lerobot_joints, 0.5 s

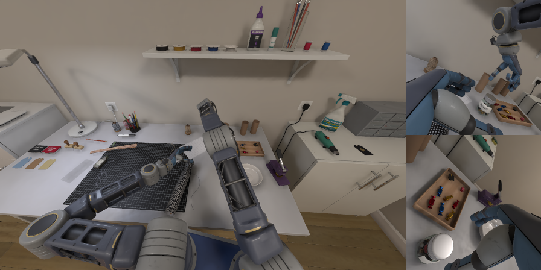R joints -33 62 -22 43 -14 93 115, 795 40 148, 0 0 -100, -7 -100 0, 76, tips 12 -5 104, 20 83 105, 5 84 105, -8 34 55. L joints 102 95 78 139 -7 -6 -14, 599 184 156, 34 -93 -16, -94 -34 -6, 76, tips 13 5 104, 18 -84 105, 3 -83 105, -10 -84 102. Torso joints 437. Camera 145 19 697, 74 16 -65, 21 -98 0
{"right_j1.pos": -32.8, "right_j2.pos": 62.4, "right_j3.pos": -21.6, "right_j4.pos": 42.8, "right_j5.pos": -14.3, "right_j6.pos": 92.7, "right_j7.pos": 115.1, "right_grip.pos": 94, "right_thumb_x.pos": 12.3, "right_thumb_y.pos": -5.2, "right_thumb_z.pos": 104.1, "right_index_x.pos": 20.0, "right_index_y.pos": 83.2, "right_index_z.pos": 105.5, "right_middle_x.pos": 5.4, "right_middle_y.pos": 83.8, "right_middle_z.pos": 105.2, "right_ring_x.pos": -8.3, "right_ring_y.pos": 34.2, "right_ring_z.pos": 55.3, "left_j1.pos": 101.7, "left_j2.pos": 94.6, "left_j3.pos": 77.7, "left_j4.pos": 139.4, "left_j5.pos": -6.7, "left_j6.pos": -6.2, "left_j7.pos": -13.6, "left_grip.pos": 94, "left_thumb_x.pos": 12.6, "left_thumb_y.pos": 5.0, "left_thumb_z.pos": 104.2, "left_index_x.pos": 17.9, "left_index_y.pos": -83.7, "left_index_z.pos": 105.3, "left_middle_x.pos": 3.5, "left_middle_y.pos": -83.2, "left_middle_z.pos": 105.1, "left_ring_x.pos": -10.3, "left_ring_y.pos": -83.6, "left_ring_z.pos": 102.1, "t1.pos": 436.8}

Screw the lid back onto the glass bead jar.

{"done": true}
